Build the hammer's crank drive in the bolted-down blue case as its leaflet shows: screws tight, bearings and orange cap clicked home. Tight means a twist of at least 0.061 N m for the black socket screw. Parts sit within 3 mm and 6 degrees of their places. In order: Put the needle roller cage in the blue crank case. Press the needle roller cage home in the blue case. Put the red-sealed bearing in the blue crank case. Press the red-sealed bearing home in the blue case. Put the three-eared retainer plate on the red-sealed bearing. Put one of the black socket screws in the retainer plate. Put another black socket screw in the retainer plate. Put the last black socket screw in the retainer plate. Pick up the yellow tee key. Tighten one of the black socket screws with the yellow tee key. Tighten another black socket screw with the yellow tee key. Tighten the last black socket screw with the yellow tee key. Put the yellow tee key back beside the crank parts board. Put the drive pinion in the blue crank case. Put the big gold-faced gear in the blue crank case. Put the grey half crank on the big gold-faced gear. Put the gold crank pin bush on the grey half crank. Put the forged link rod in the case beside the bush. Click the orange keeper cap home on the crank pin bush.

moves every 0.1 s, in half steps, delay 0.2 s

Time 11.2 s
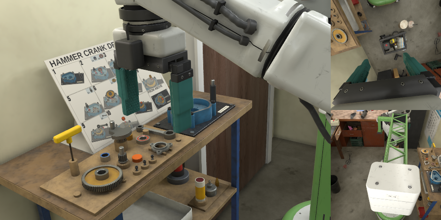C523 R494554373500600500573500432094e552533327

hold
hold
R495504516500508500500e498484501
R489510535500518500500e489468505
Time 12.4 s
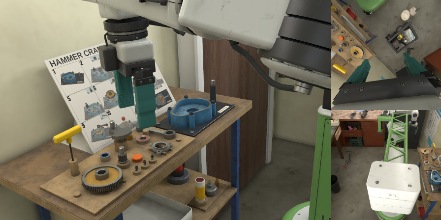C523 R484562397500600499538499407094e536517332

R472522577501538502500e417510538
R472522577501538502500e418510544
R474522576500538500500e421510548
R472522574500538500500e424512552
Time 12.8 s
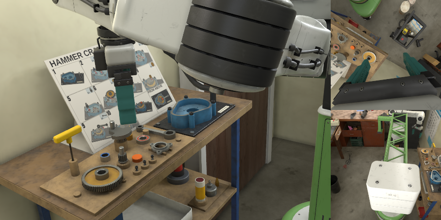C523 R478567414500600500510500401094e517518340

R471522576501538502500e428514554
R471522576501538502500e432516557
R474522576500538500500e434514563
R474522576500536500500e440514563
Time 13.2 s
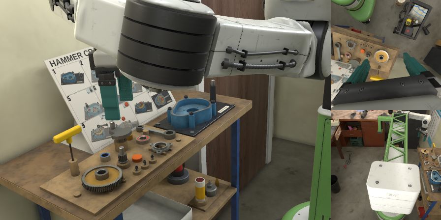C523 R472572430500600500481500402094e501521351

R471522576501536502500e445514564
R471522576501538502500
R474522576500538500500
R474522573500536500500
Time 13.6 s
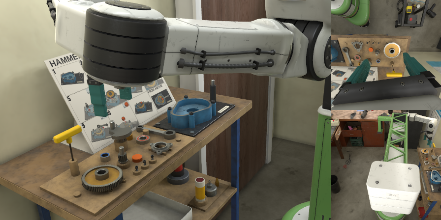C523 R466577447500600500455500411094e488524365

R478516558501530502500
R485512543501522502500
R492506523
hold
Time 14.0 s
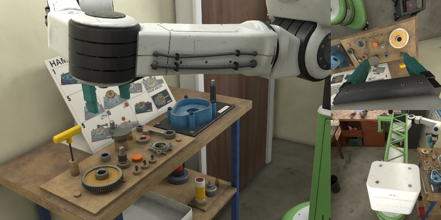C523 R461581461500600500434500425094e478528379

R499498498500500500500
hold
hold
R500484500500492500460
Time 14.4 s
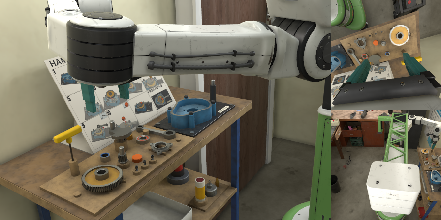C523 R461582463500600500432500426094e477529382

R500464500500484500460e504474499
R500444503500476500460e507458503
R495438506500468500500
R486474515500464500500
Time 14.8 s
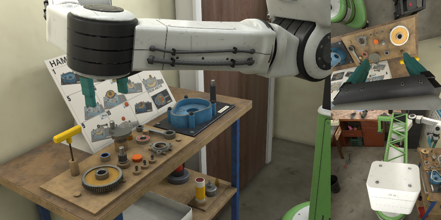C523 R460577463500600500438500421094e477526382

R478522521500462500460
R478558521500462500466
R482570516501464502500
R486576515501464502500e489534513
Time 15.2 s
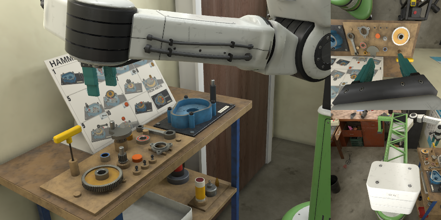C523 R457575466500600500462500408062e477522386

R488578514500462500500e491530511
R487578512500462500500
R487578512500464500500
R490578510500464500500
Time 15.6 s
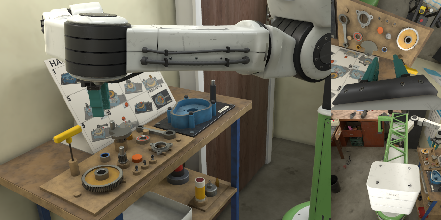C523 R454592469500600500489500401041e474529389

R493576507501466502500
R495568504501478502500e496536505
R498558501e497524507
R500544500
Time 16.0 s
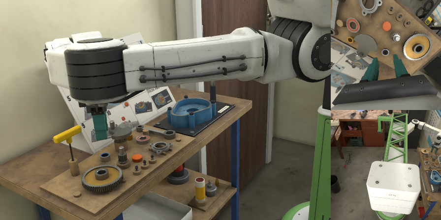C523 R452608471500600500514500401041e473539392

R500530500
R500512500
hold
hold
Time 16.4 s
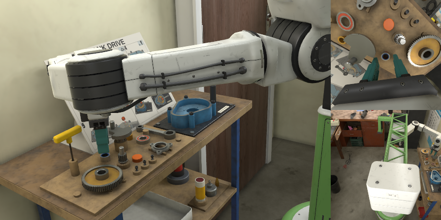C523 R451617471500600500516500401041e473544392

R501516502
R501532502
R501534502
R500524500
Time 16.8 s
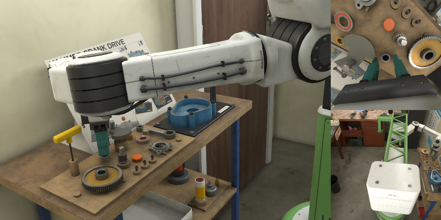C523 R452619471500600500516500401041e473545393

R500512500
hold
hold
R500498500500500500460
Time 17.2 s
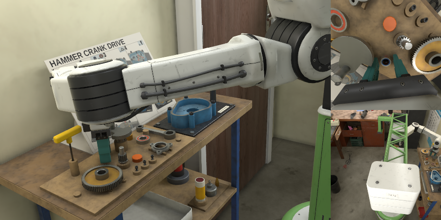C523 R452624471500600500516500401041e473549393

hold
hold
R500500500
hold
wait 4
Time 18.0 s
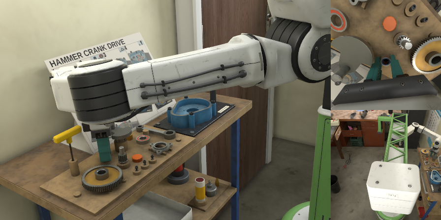C523 R452624471500600500516500401027e473549393

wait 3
R500480500
R500456500e499468498
R500432500
R505418504500502500500
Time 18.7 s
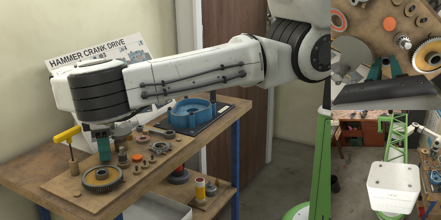C523 R452623471500600500516500401027e473548393

R528422524499514498500
R550438548499526498500e491464536
R568466567500530500500e489474553
R576490574500530500500
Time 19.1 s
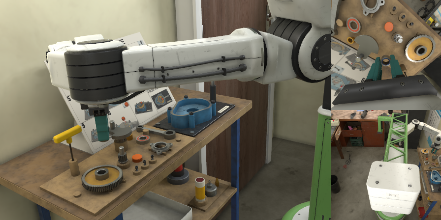C523 R454607473500600500511500401027e472539393

R579504578500530500500
R579506578500530500500e489506577
R581510577500532500500e493504582
R582510579502532499500e497508588
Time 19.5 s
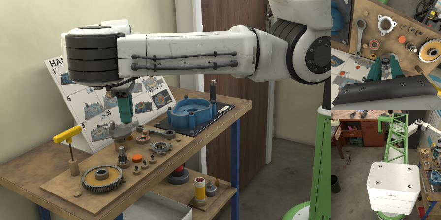C523 R469603488500600500489500401027e470537406

R582510579502530499500e503508592
R581508577500530500500e508508596
R580510576500532500500e512512595
R577514575500530500500e516514590
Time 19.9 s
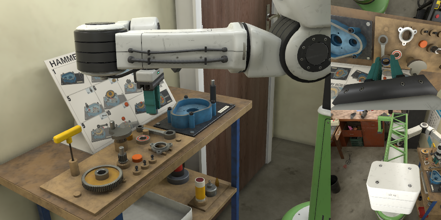C523 R487605505500600500466500406027e469538425

R566528563502528499500e520520582
R551540547502524499500e517522561
R526534526501514502500
R509522509
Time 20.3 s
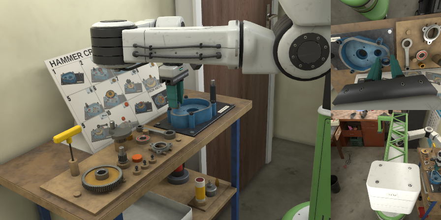C523 R502608519500600499448500415027e473541445

R500512500
hold
hold
hold
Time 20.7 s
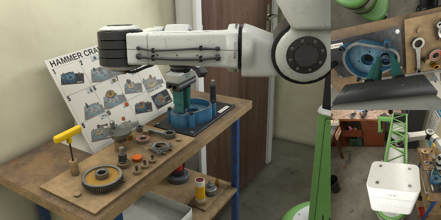C523 R507614524499600500441500419027e474544449

R501508502
R502516503
R502520503
R500516503
R498512501
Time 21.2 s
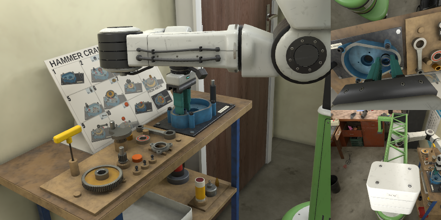C523 R507616524500600500441500419027e474545450

R500510500
R500508500
R500510500
hold
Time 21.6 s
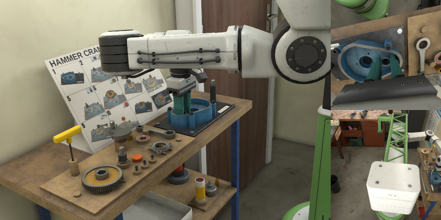C523 R507619525499600500441500419027e475547450

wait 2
R500498500500500500510
R500498500500500500506
hold
R500500500
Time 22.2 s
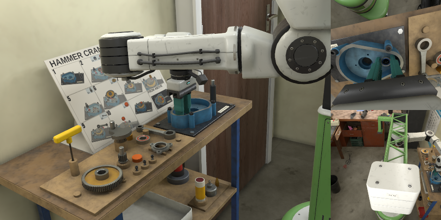C523 R507620525500600500441500419027e475548450

R500496500
R500488500
R500484500
hold
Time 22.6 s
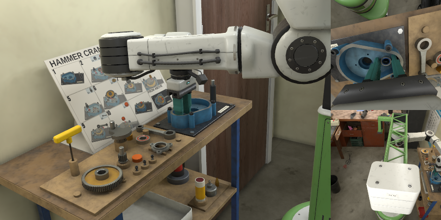C523 R507620525500600500441500419033e475547450

hold
hold
R500500500502500499481
hold
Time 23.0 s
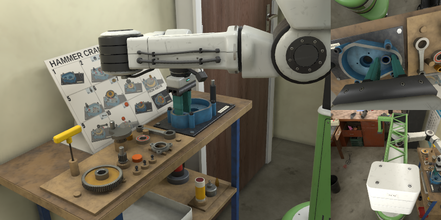C523 R507618525500600500441500419033e474546450

hold
hold
hold
hold
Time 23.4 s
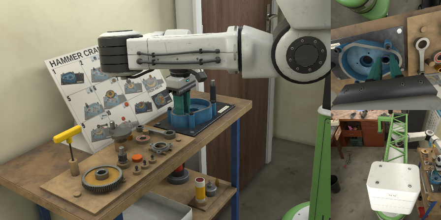C523 R507618525500600501441501419024e474547449

R501502502
R501508502
R500514500
R499516498
R499520498
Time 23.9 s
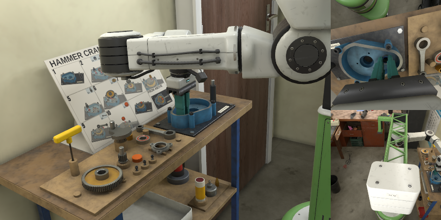C523 R507619525500600501441501419014e474547450

R499524498
R500526500
hold
R499526498500500500500
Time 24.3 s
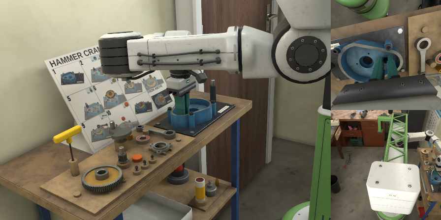C523 R507619525500600501441500419014e474548450

hold
hold
R499502498e500494500
R498480497500502500500e499482498
R491464491500514500500e494478485
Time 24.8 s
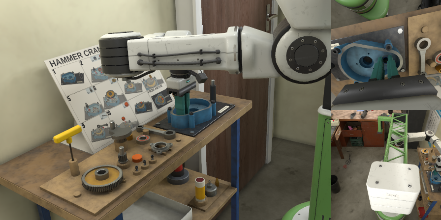C523 R507619525500600500441500419014e475548450

R483462483500528500500
R471472474500536500500
R467482467500538500500
R464488464500538500500e487488455
